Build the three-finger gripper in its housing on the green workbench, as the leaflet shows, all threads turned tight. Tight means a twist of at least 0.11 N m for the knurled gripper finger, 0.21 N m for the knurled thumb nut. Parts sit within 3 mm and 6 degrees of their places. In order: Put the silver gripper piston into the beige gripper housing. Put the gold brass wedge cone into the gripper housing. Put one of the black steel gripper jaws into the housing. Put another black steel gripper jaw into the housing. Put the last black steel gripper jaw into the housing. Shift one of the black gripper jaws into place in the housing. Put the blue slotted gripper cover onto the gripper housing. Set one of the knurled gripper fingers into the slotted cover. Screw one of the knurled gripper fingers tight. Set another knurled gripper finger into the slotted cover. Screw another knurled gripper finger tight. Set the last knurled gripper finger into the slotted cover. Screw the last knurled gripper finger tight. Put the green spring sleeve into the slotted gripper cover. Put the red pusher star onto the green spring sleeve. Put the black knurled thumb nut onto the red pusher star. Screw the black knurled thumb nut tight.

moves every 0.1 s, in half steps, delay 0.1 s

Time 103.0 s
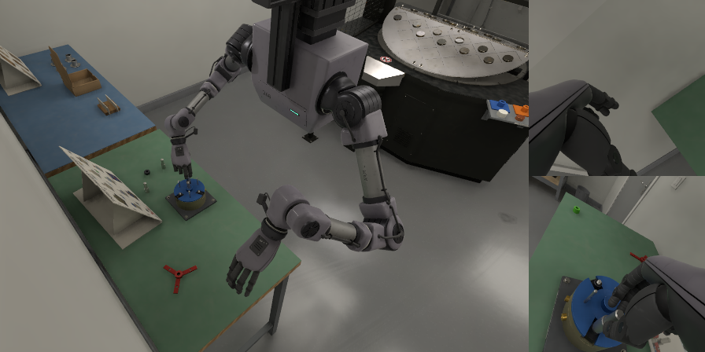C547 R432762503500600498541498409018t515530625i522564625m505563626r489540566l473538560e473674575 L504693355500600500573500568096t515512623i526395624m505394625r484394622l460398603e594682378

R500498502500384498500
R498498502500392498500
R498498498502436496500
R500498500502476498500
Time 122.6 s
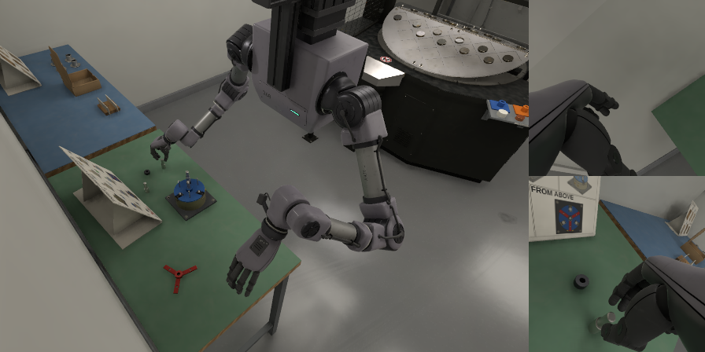C547 R393779542498600500404498530025t515527625i522567626m505567625r489540566l473538559e482688562 L505693355500600500573500568096t515512623i526395624m505394625r484394622l460398603e595682378

hold
R502504500
R500500500
hold
Rt500503500i500497500m500497500
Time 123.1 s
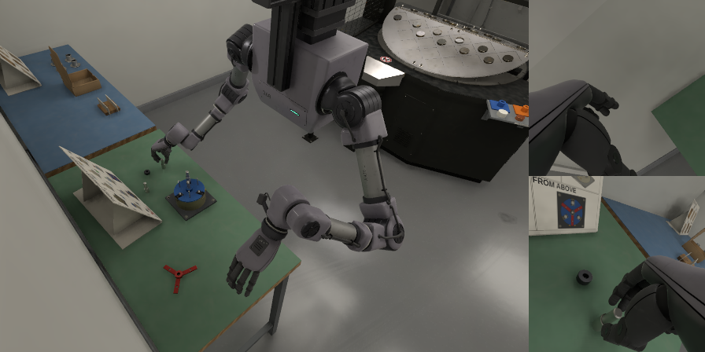C547 R393782542498600501404498530025t515527625i522567626m505567625r489540566l473538559e482690559 L504693355500600500573500568096t515512623i526395624m505394625r484394622l460398603e595682378

Rt500506500i499494500m500495500
Ri499494500m500495500
Rt500505500i499494500m500495500
Rt500505500i499494500m500495500
Rt499505500i499494500m500495500
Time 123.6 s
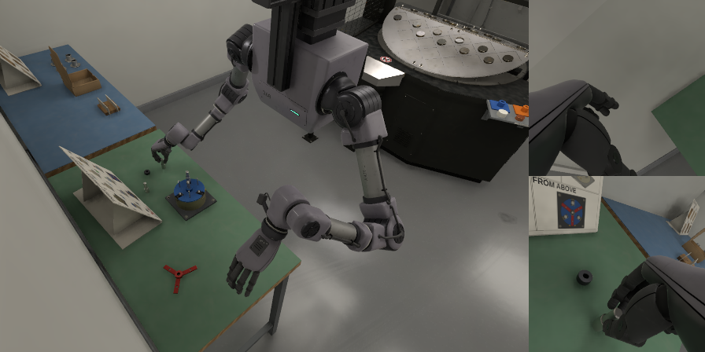C547 R393782542498600501404498530013t516533625i522560626m505561626r489540566l473538559e482690559 L504693355500600500573500568096t515512623i526395624m505394625r484394622l460398603e595682378

Rt500501500i500495500m500494500
Ri500498499m500494500
Rt501508498i500495498m500498499
Rt501515496i500494498m500498498r500500498l500500498
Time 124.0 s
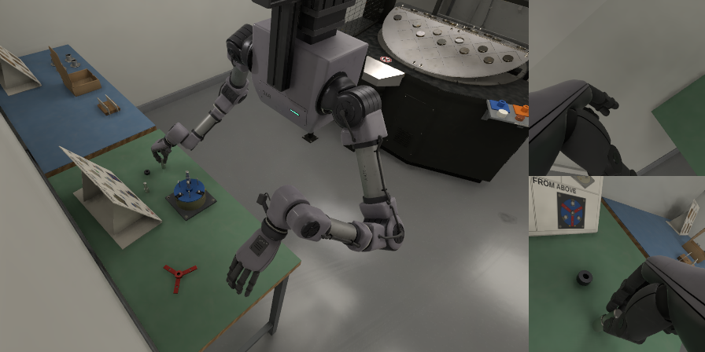C547 R393782542498600501404498530008t515533625i521556626m505556626r489540566l473538559e482690559 L504693355500600500573500568096t515512623i526395624m505394625r484394622l460398603e595682378

Rt501515495m500498497r500500497
Rt501513496i499493498m500496498l500500497
R500494500i499492497m500494497r500500497
R500472500i499491497r500500497l500500498
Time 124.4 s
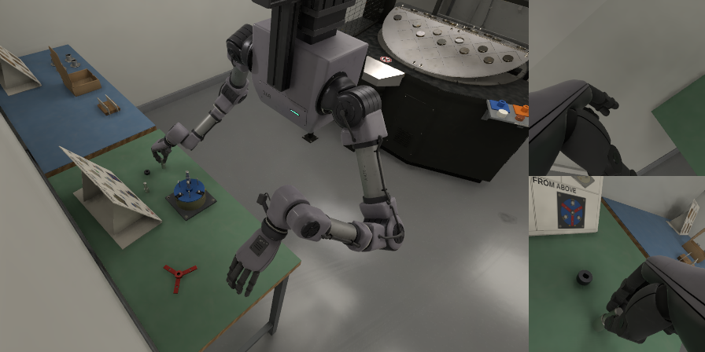C547 R393782542498600501404498530006t515536624i521557626m505558626r489540563l473538557e482690559 L504693355500600500573500568096t515512623i526395624m505394625r484394622l460398603e595682378

R498454502l500500498
R498448502r500501497l500500498
R500456500t502513496l500501498
R500478498t502515495i499490497m500493497r500501497l500501498
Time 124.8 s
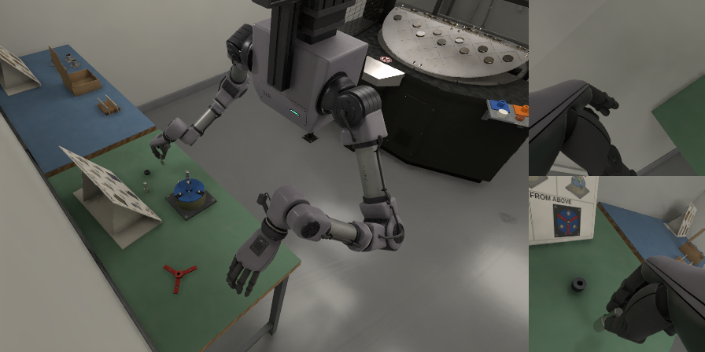C547 R392774542498600501404498530006t515536625i521556626m505557625r489541560l473538555e482686565 L504693355500600500573500568096t515512623i526395624m505394625r484394622l460398603e595682378

R500494500i499490496l500501498
Rr500501498l500501498
hold
Rr500501499l500501499 B501502500
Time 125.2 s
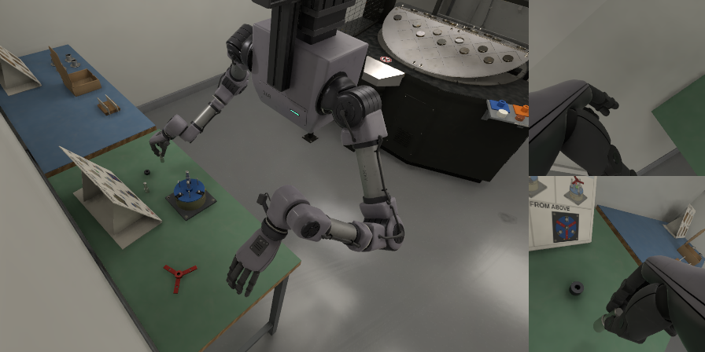C547 R393771542498600501405498530005t515536625i521556626m505557625r488542557l473539552e481684567 L505693355500600500573500568096t515512623i526395624m505394625r484394622l460398603e595682378

B510507500
B523516501
B533523501
B537526501
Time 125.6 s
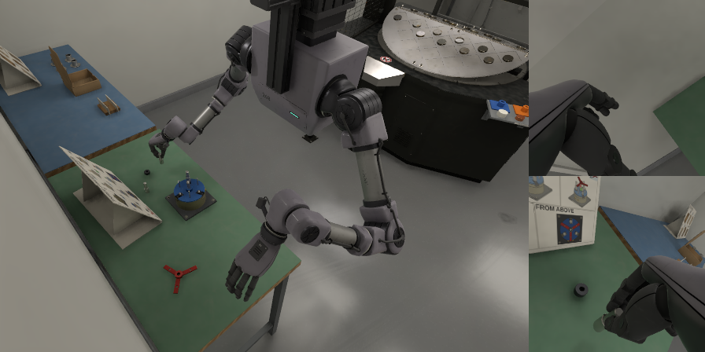C547 R392771537498600501404498529005t515536625i521556626m505557625r488543556l472540551e480684562 L504693350500600500573500568096t515512623i526395624m505394625r484394622l460398603e594682373

B534523501
B524517501
hold
hold
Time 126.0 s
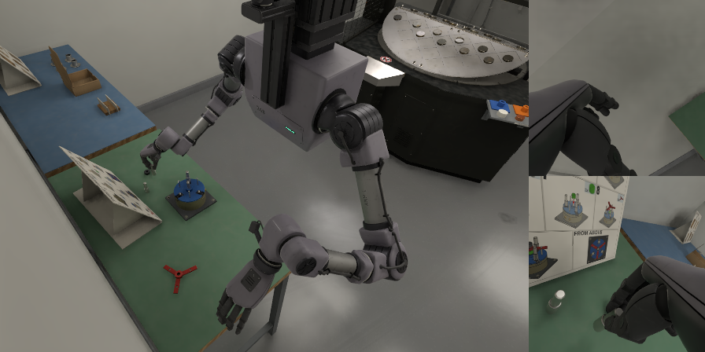C547 R387771518498600500404498529005t515536625i521556626m505557625r488543556l472540551e476684545 L500693332500600500573500568096t515512623i526395624m505394625r484394622l460398603e590682356

hold
R498498500
hold
hold
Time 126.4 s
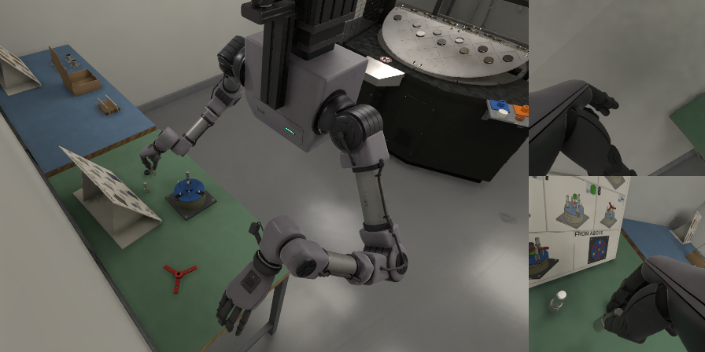C547 R388771519498600500404498529005t515536625i521556626m505557625r488543556l472540551e476684545 L500693332500600500573500568096t515512623i526395624m505394625r484394622l460398603e590682356

R518492484500474500500
R538484466500448500500
R551478457500434500500
R552476452498426500500
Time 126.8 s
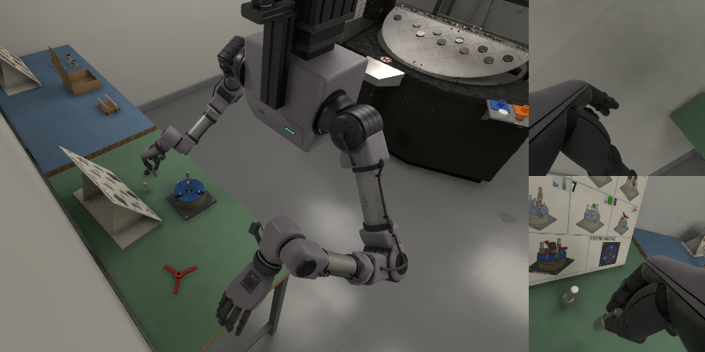C547 R392769515498600501401498511005t515536625i521556626m505557625r488543556l472540551e479681549 L500693333500600500573500568096t515512623i526395624m505394625r484394622l460398603e590682356

R556476448498422500500
R558474448498422500500
R556474448498422500500
R554474450498422500500
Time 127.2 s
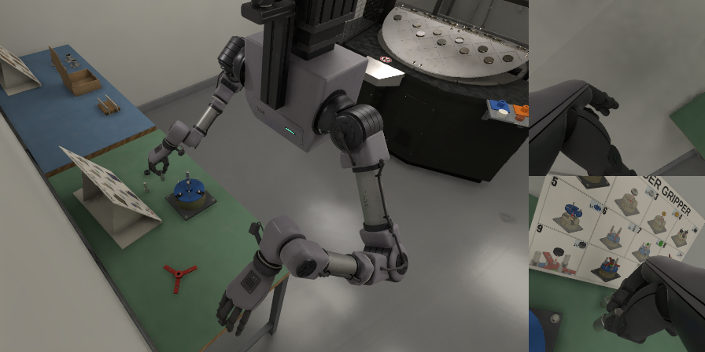C547 R404764504498600499410498456005t515536625i521556626m505557625r488543556l472540551e481673557 L500693332500600500573500568096t515512623i526395624m505394625r484394622l460398603e590682356

R554474448498422500500
R556474448498422498500
R556474448498422498500
R556476448498422498500
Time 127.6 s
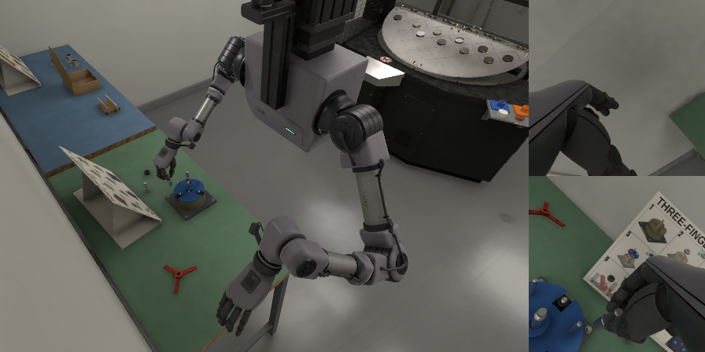C547 R415759494499600498448498415005t515536625i521556626m505557625r488543556l472540551e476665562 L500693332500600500573500568096t515512623i526395624m505394625r484394622l460398603e590682356

R547490457500436498500
R534504470498454498500
R520506482498474498500
hold
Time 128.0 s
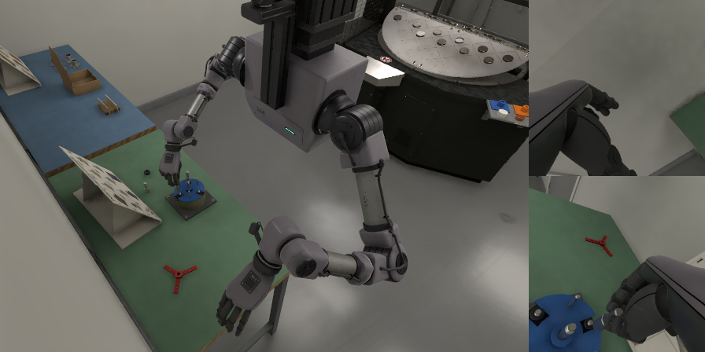C547 R425757485500600497492497400005t515536625i521556626m505557625r488543556l472540551e469664561 L500693332500600500573500568096t515512623i526395624m505394625r484394622l460398603e590682356

hold
hold
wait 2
R498500500
hold
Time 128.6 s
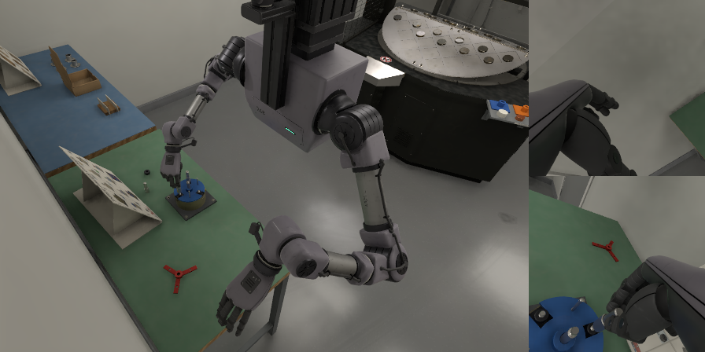C547 R426757484500600497496497400005t515536625i521556626m505557625r488543556l472540551e469665560 L500693332500600500573500568096t515512623i526395624m505394625r484394622l460398603e590682356

hold
hold
R500506500502500500500
R502512500
R504516498502500500500
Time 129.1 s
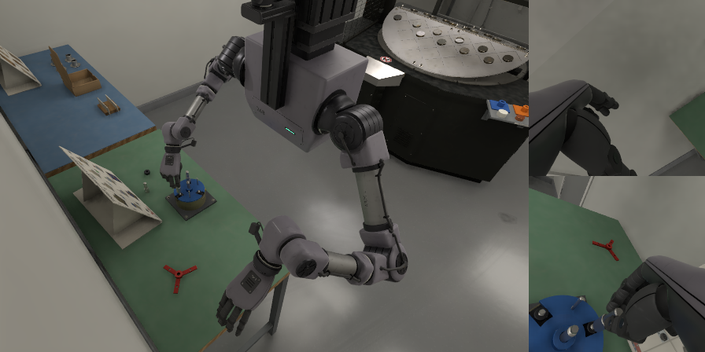C547 R426758484500600498496498400005t515536625i521556626m505557625r488543556l472540551e469666560 L500693332500600500573500568096t515512623i526395624m505394625r484394622l460398603e590682356

R502516500502502500500
R500510500500518500500
R498502500500540500500t503515495m500493496
R500502500500566500500
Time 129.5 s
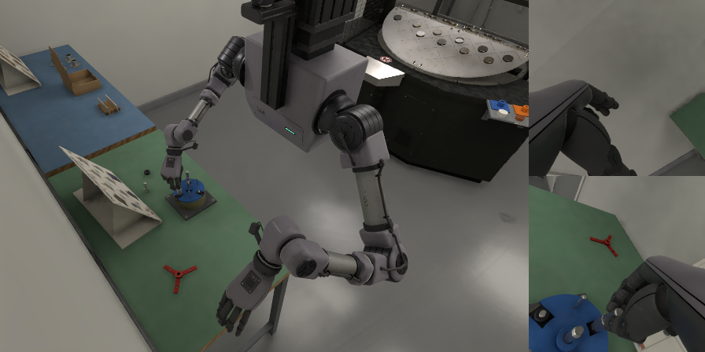C547 R426761484500600499487499401005t515536625i521556626m505557625r488543556l472540551e473670558 L500693332500600500573500568096t515512623i526395624m505394625r484394622l460398603e590682356

R500502498502584500500
R500502498502596500500
R500502498502600502500
R500502498502602502500
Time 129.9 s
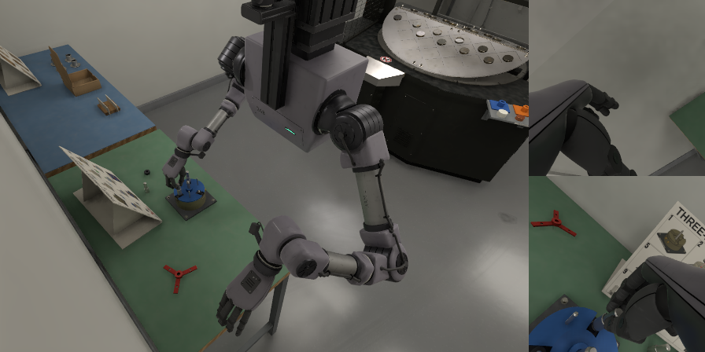C547 R426761484501600499431500428005t515536625i521556626m505556625r488543556l472540551e493678553 L500693332500600500573500568096t515512623i526395624m505394625r484394622l460398603e590682356

R500502498502606502500
R498502498502614502500
R498502498502616502500
R496502500502614500500
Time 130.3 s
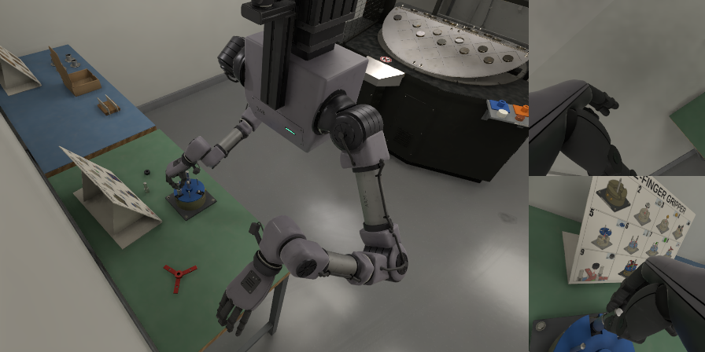C547 R426761483500600499400500500005t515536625i521556626m505556625r488543556l472540551e512689534 L500693332500600500573500568096t515512623i526395624m505394625r484394622l460398603e590682356

R496502500502614500500
R498502500502616500500
R498502502504616498500
R498502502504614498500
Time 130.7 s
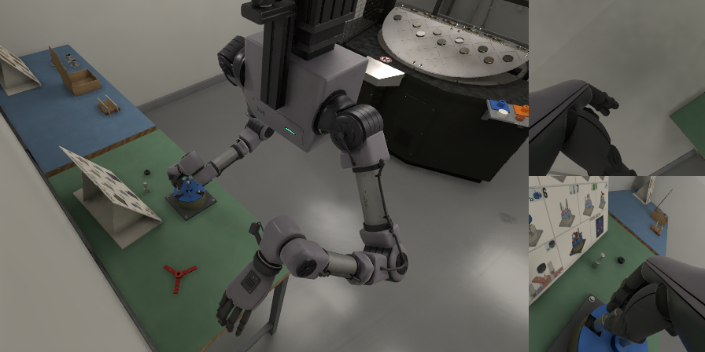C547 R425761483500600499433500575005t515535625i521555626m505556625r488543556l472540551e511699512 L500693332500600500573500568096t515512623i526395624m505394625r484394622l460398603e590682356

R498502502502614498500
R498502502502596498500
R498500502502554496500
hold
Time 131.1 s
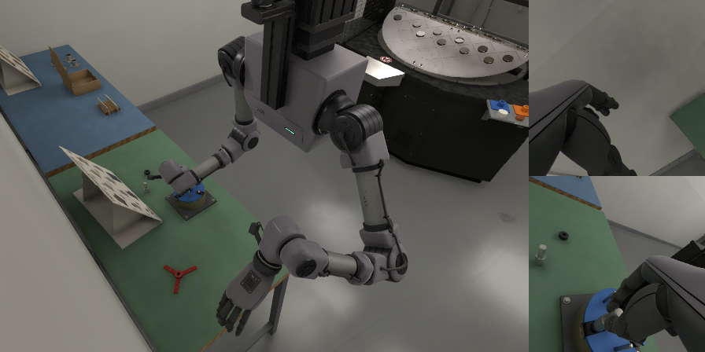C547 R425761483500600500501500600005t515535625i521555626m505556625r488543556l472540551e496704500 L500693332500600500573500568096t515512623i526395624m505394625r484394622l460398603e590682356

hold
R500502500
Rt502510497i500495498m500496498
R500502500500498500500t500502500i500499500m500499500
R500502500500496500500t500499500i500501500m500501500
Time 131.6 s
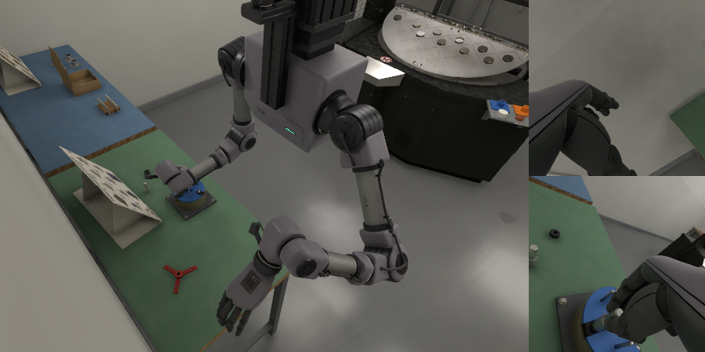C547 R425761483501600501504499600005t515535625i521556626m505556625r488543556l472540551e493704499 L500693332500600500573500568096t515512623i526395624m505394625r484394622l460398603e590682356

R500502500500490500500
R500502500500470500500t500499500i500501500m500501500
R500502500500432502500i500501500m500501500
R502502500500402502500t500496500i500504500m500504500
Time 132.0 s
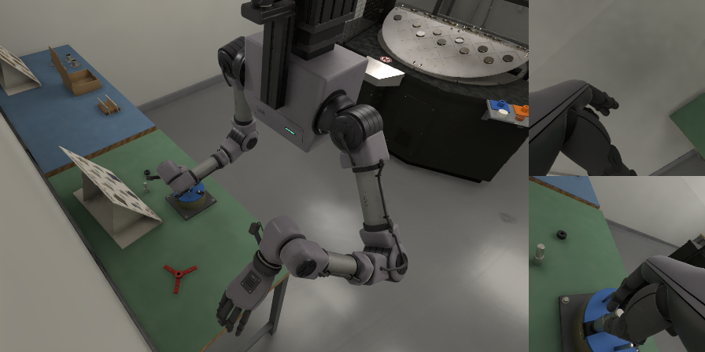C547 R425761484501600501492499600009t515533625i521557626m505558625r488543556l472540551e495704500 L500693332500600500573500568096t515512623i526395624m505394625r484394622l460398603e590682356

R502500500502390502500t500495499i501507500m500507500r500498504l500499503
R500498500502386504500m500505500r500497506l501498505
R500498500500386504500t500499499m500501500r500498508l501498506
R502500500498386502500t500501500i500500499l500499505
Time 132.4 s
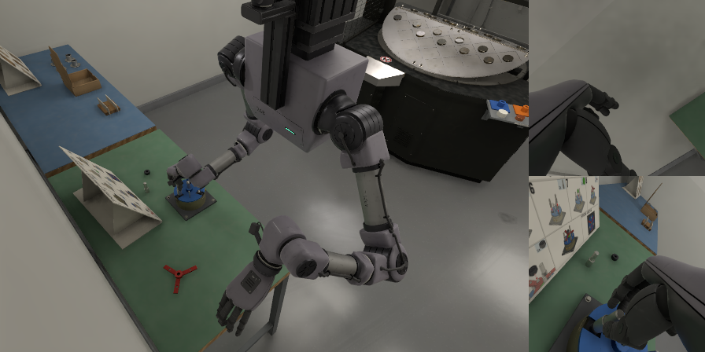C547 R425761483499600502425498566020t515529624i522563626m505564625r488541559l473539554e511699511 L500693332500600500573500568096t515512623i526395624m505394625r484394622l460398603e590682356

R502498498496386502500r500500504
R502498498496386502500l500500502
R502498500496388500500
R502498500496392500500
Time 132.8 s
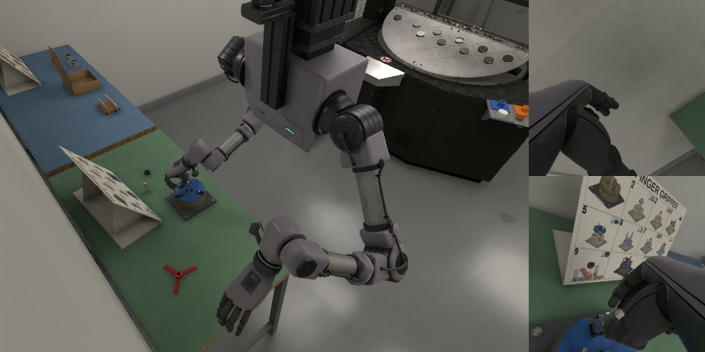C547 R425762483498600501401498486018t515530624i522563625m505563625r489540565l473538559e512690534 L500693332500600500573500568096t515512623i526395624m505394625r484394622l460398603e590682356

R500496500496396500500
R500498500498402500500
R500498500498408500500
R502498500498410498500
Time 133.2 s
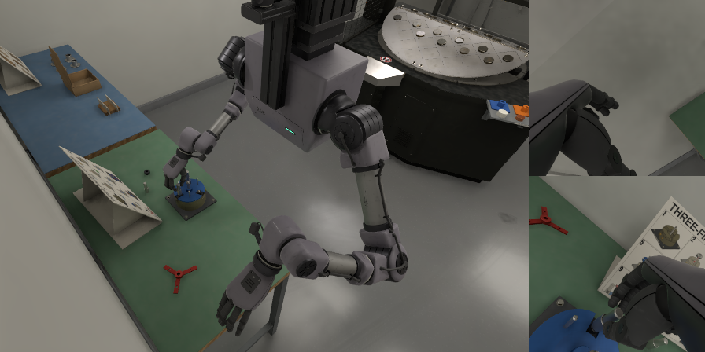C547 R425762483499600499439498421018t515530624i522563625m505563625r489540566l473538559e494679552 L500693333500600500573500568096t515512623i526395624m505394625r484394622l460398603e590682356

R500498502498408498500
R500498500498404498500
R500498500498402498500
R500496500498392496500
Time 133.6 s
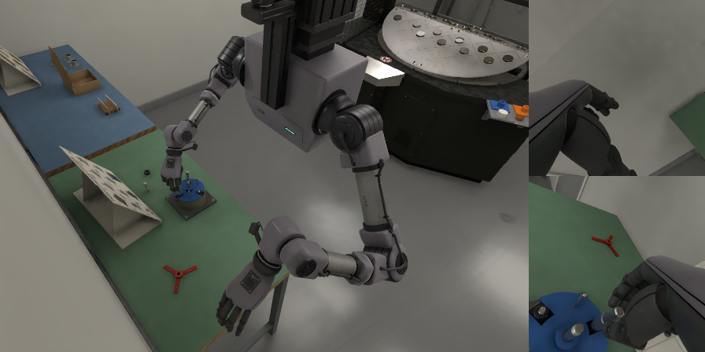C547 R426762484499600498502498400018t515530624i522563625m505563625r489540566l473538559e471670557 L500693333500600500573500568096t515512623i526395624m505394625r484394622l460398603e590682356

R500494500498388496500
R500494500498384498500
R500496500500386498500
R498498500502384498500
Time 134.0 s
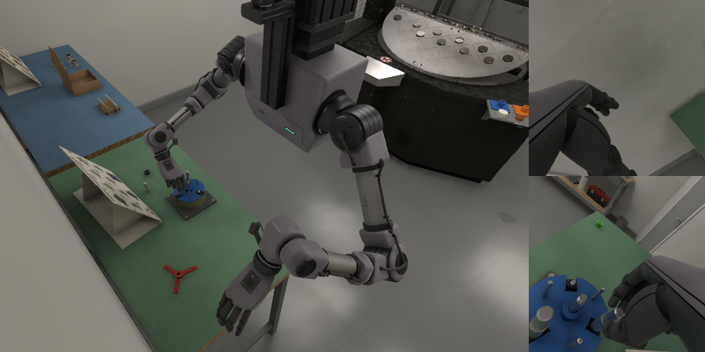C547 R426761484501600497574497432018t515530624i522563625m505563625r489540566l473538559e462680545 L500693332500600500573500568096t515512623i526395624m505394625r484394622l460398603e590682356

R498498500502396498500
R500496498502436496500
hold
hold
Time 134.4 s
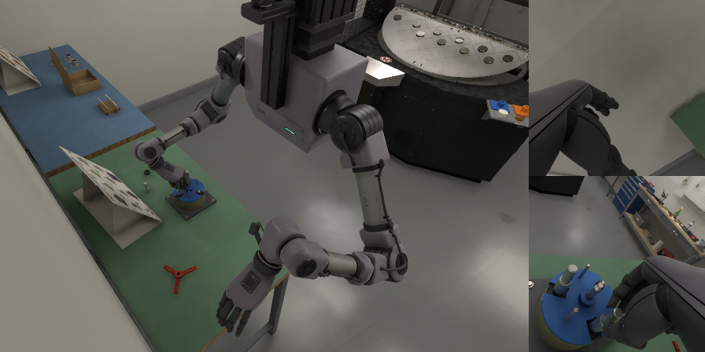C547 R426761484503600498600497495018t515530624i522563625m505563625r489540566l473538559e463693525 L500693332500600500573500568096t515512623i526395624m505394625r484394622l460398603e590682356

R500500500502500500500
hold
Rt500502500m500499500
Rt500505500i500497500m500496500
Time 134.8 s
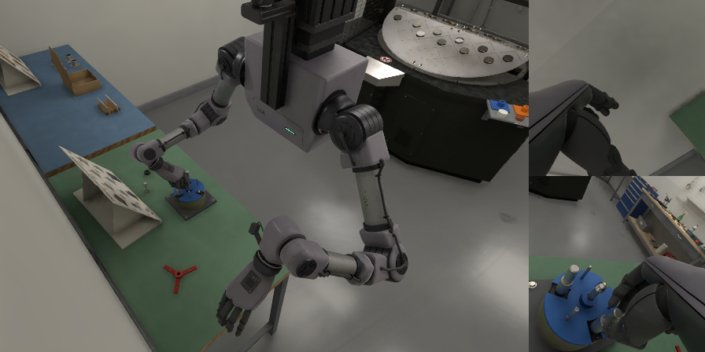C547 R426761484503600499600497496018t515530624i522563625m505563625r489540566l473538559e463694524 L500693332500600500573500568096t515512623i526395624m505394625r484394622l460398603e590682356

Rt500505500m500496500
Rt500505500i500497500m500496500
Rt500500499i500496500m500495500
Rt500499499
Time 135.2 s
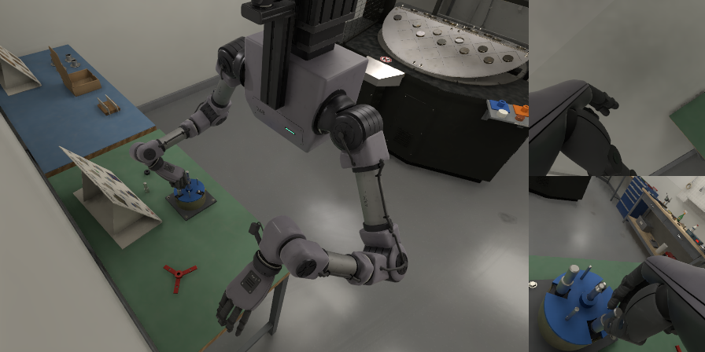C547 R426761484503600500600497496010t515534625i522560625m505559625r489540566l473538559e463694524 L500693332500600500573500568096t515512623i526395624m505394625r484394622l460398603e590682356

Rt500499500i500496500m500499500
Ri500496500m500501500
Ri500496500
Rt501504499i500499499m500497499
Rt501509497i500498498m500495498r500500498l500500498
Rt501506498i500499499m500497499r500500497
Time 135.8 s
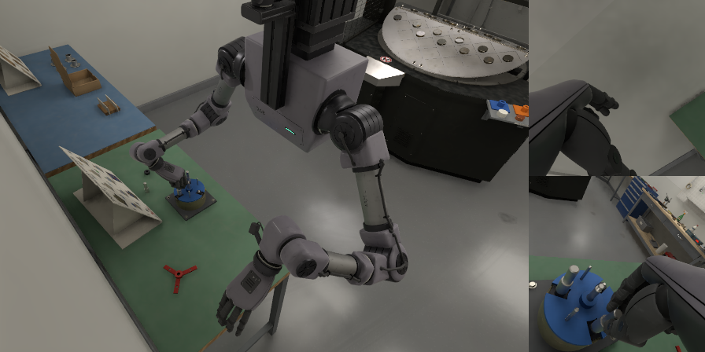C547 R426761484504600500600496496009t515532625i521556625m505557625r489540566l473538559e463694524 L500693332500600500573500568096t515512623i526395624m505394625r484394622l460398603e590682356

R500500500500510500500t501506498i500498499r500500497l500500497
R500500500500552500500t501506498i500497499m500497499r500500497
R500500502502594500500t501507498r500500497l500500498
R502498502500610500500i500496499m500496498l500500498
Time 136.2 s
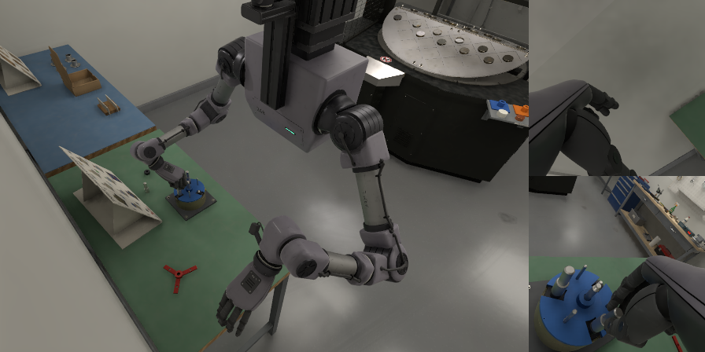C547 R426761484503600499598497480007t515534624i521557625m505556625r489540562l473538556e462691529 L500693332500600500573500568096t515512623i526395624m505394625r484394622l460398603e590682356

R502498498498616500500t501508498r500501497l500500498
R500500498498618500500t501509498i500495499m500495498l500501498
R500500498498616500500t502510497r500501497l500501498
R500500498498608502500i500495498r500501498l500501498
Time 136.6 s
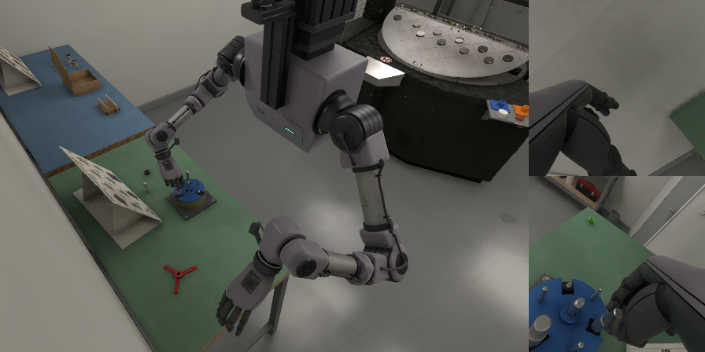C547 R426761484502600499550498413006t514534624i521556625m505556625r488541558l473538554e463675550 L500693333500600500573500568096t515512623i526395624m505394625r484394622l460398603e590682356

R500500498498602502500l500501498
R500500498498598502500
R500500498500594502500r500501499l500501499
R500500498500588502500
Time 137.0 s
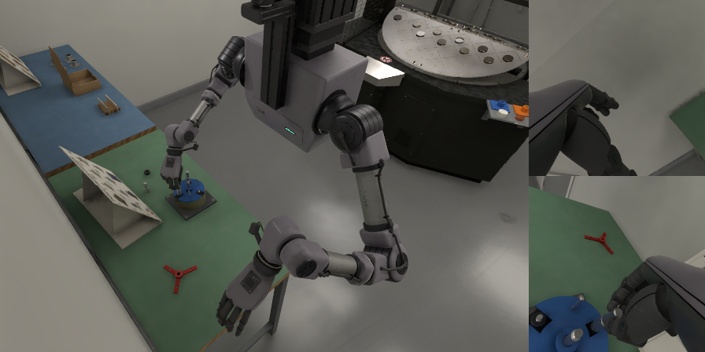C547 R426761483501600498476498403006t515535624i521556625m505555625r488542557l472539552e478671558 L500693332500600500573500568096t515512623i526395624m505394625r484394622l460398603e590682356

R498500498500594502500
R498500498502594502500
R498500498502602502500
R498500498502612502500
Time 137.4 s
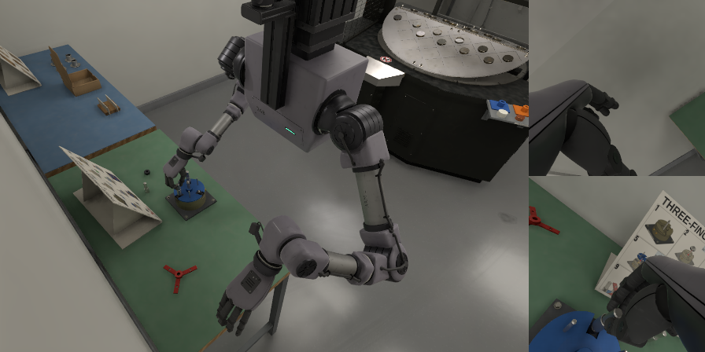C547 R425761483500600498421499439006t515534624i521556625m505555625r488543556l472540551e501682548 L500693332500600500573500568096t515512623i526395624m505394625r484394622l460398603e590682356

R498500500502616502500
R496500500504616502500
R496500500504616500500
R498500500502616500500
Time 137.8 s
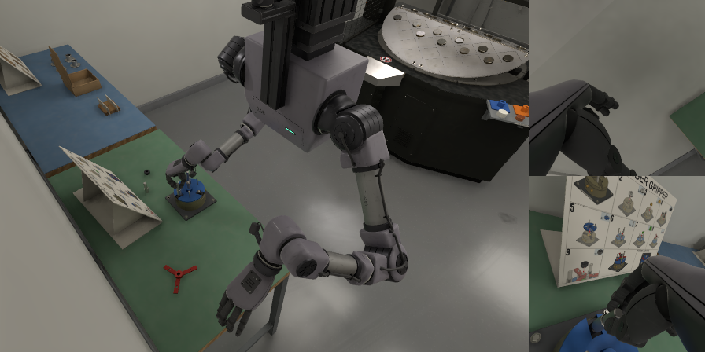C547 R425761484499600499402499519006t515534624i521556625m505555625r488543556l472540551e514693526 L500693332500600500573500568096t515512623i526395624m505394625r484394622l460398603e590682356

R498500502504618500500
R498500502504616498500
R500500500502616498500
R500500502504614498500
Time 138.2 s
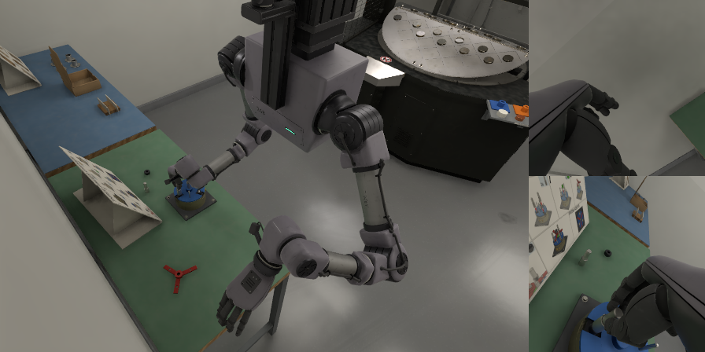C547 R425761484499600501450499586006t514534624i521556625m505555625r488543556l472540551e506702506 L500693332500600500573500568096t515512623i526395624m505394625r484394622l460398603e590682356

R500498502504578498500
R500498502502532498500
hold
Rt501506498i500497499m500497498
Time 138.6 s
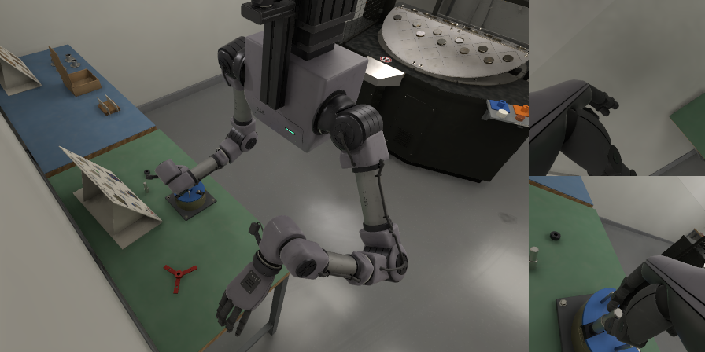C547 R425761484500600502503498600006t514534624i521556625m505555625r488543556l472540551e493704499 L500693332500600500573500568096t515512623i526395624m505394625r484394622l460398603e590682356

R500500500502500498500
hold
Rt501504499i500498499m500498499
Rt500501500i500499500m500499500
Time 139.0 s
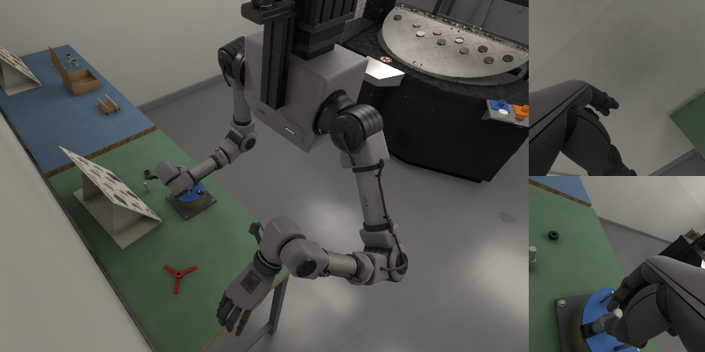C547 R425761484501600503504497600007t514534624i521556625m505555625r488543556l472540551e493704499 L500693332500600500573500568096t515512623i526395624m505394625r484394622l460398603e590682356

R500498500500496500500t500499500i500501500m500501500
R500498500500490500500
R500500500500470500500t500499500i500501500m500501500
R498502500498432500500i500502500m500502500
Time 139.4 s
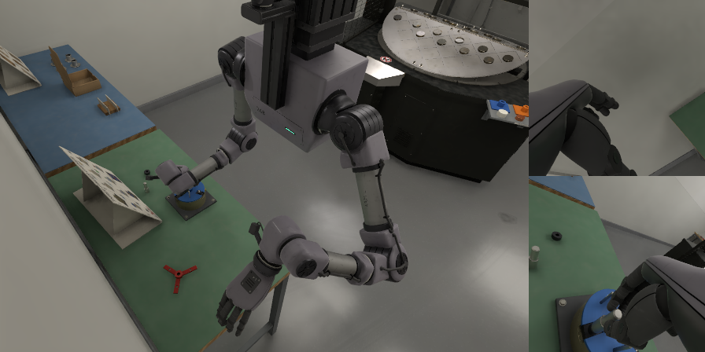C547 R425761484501600503497497600010t514532624i521557625m505556625r488543556l472540551e494704499 L500693332500600500573500568096t515512623i526395624m505394625r484394622l460398603e590682356

R500502498498402502500t500497500i500503500m500504500
R502500500500388502500m500503500
R502500498500388502500
R500498498498386502500i500502500m500502500r500499503l500499502
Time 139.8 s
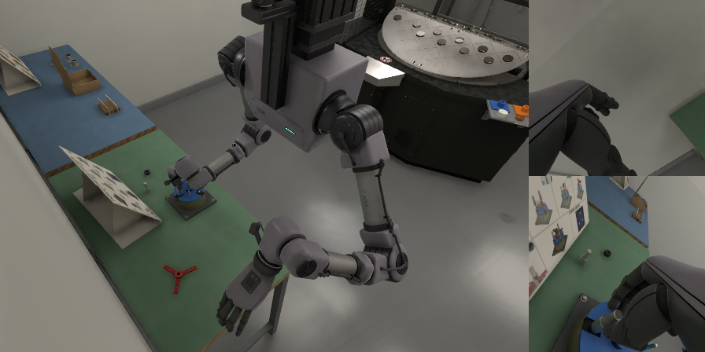C547 R425761484500600502432498573016t514529624i522560625m505560625r488543556l472540551e508701507 L500693332500600500573500568096t515512623i526395624m505394625r484394622l460398603e590682356

R502498498496386502500t501501500i500503500m500503500r500499505l500499504
R502498500496384502500t501502500r500499505l500499504
R502498500498386502500r500499506l500499505
R502498498496386502500r500499505l500499504
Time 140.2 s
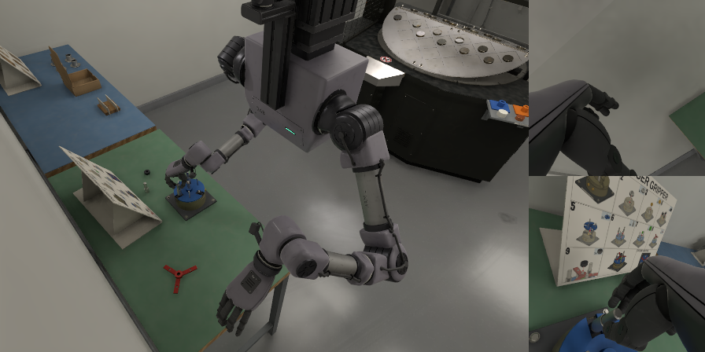C547 R425761483499600501400499497017t515530624i522563625m505563625r488541561l473539555e514692528 L500693332500600500573500568096t515512623i526395624m505394625r484394622l460398603e590682356

R502500498496390500500r500499504l500499503
R500498502496396500500l500500502
R500498502496402500500l500500501
R500498500498410500500
